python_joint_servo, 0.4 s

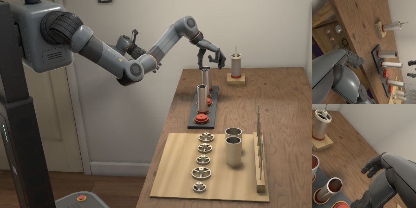R joints 36 21 -13 79 0 -87 48, 691 -307 182, -3 -2 -100, 83 -56 -1, 68, tips 16 4 124, 27 88 125, 6 88 124, -13 40 66. L joints 42 34 -49 39 -43 67 -161, 632 95 137, -34 -94 3, -68 26 68, 96, tips 17 13 122, 29 -106 123, 6 -107 125, -18 -107 121. Torso joints 679. Base. Camera -512 -1656 821, 50 76 -41, 81 -58 -8
right.servo_j([0.628, 0.373, -0.221, 1.387, 0.003, -1.519, 0.845])
right.gripper.move(0.068)
right.move_thumb(0.016, 0.004, 0.124)
right.move_index(0.027, 0.088, 0.125)
right.move_middle(0.006, 0.088, 0.124)
right.move_ring(-0.013, 0.040, 0.066)
left.servo_j([0.736, 0.586, -0.855, 0.673, -0.746, 1.168, -2.817])
left.gripper.move(0.096)
left.move_thumb(0.017, 0.013, 0.122)
left.move_index(0.029, -0.106, 0.123)
left.move_middle(0.006, -0.107, 0.125)
left.move_ring(-0.018, -0.107, 0.121)
torso.move(0.679)
base.move(0.000, 0.000, 0.000)

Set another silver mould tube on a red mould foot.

right.servo_j([0.451, 0.449, -0.099, 1.555, -0.020, -1.577, 0.879])
right.gripper.move(0.067)
right.move_thumb(0.017, 0.005, 0.124)
right.move_index(0.027, 0.088, 0.124)
right.move_ring(-0.013, 0.041, 0.066)
left.servo_j([0.736, 0.585, -0.855, 0.670, -0.745, 1.168, -2.818])
